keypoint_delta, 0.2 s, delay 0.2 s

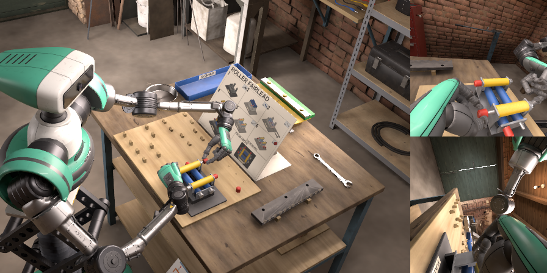R -12 1318 1279, 26 60 76, -69 -44 58, 0, tips 21 44 80, 17 48 124, 6 44 75, -10 40 66, -23 39 59. L 116 1315 1367, -63 65 -42, -55 0 83, 4, tips 16 -32 124, 16 -59 126, 7 -45 63, -10 -43 56, -22 -42 51. Base. Camera 1417, 5 66 75, 100 -8 0

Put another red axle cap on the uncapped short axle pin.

R503498502503504497497500502t501501500i499504502m500500500r500500500l500500500 L491500493501499498495499505t500488496i502511496m500500500r500500501l500500500 B500500500
